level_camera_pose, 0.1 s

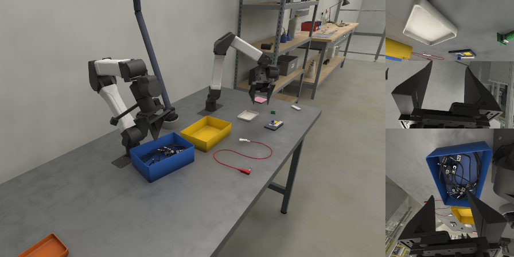R -169 468 797, 32 95 -3, -64 24 73, 74. L 372 541 1276, -5 63 -78, 100 3 -4, 75. Camera 1474, -1 48 88, 100 1 0
R458617449532595497436524573074 L593635569495563422600503496075

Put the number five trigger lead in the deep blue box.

R457615445534594498452519586074
